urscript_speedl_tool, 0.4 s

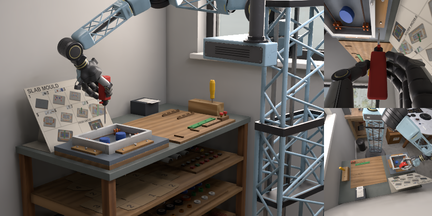R -264 445 2244, 41 74 53, -79 0 61, 36, tips 0 -30 175, 30 28 178, 0 29 178, -30 28 178. Base. Camera 1543, 0 23 97, 100 1 0

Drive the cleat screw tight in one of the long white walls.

speedl(in_tool([0.148, 0.007, -0.102, 0.00, 0.01, 0.01]), a=5)
rq_move(220)
set_thumb([0.000, 0.000, 0.000])
set_index([0.000, 0.000, 0.000])
set_middle([0.000, 0.000, 0.000])
set_ring([0.000, 0.000, 0.000])
set_base([0.000, 0.000, 0.000])
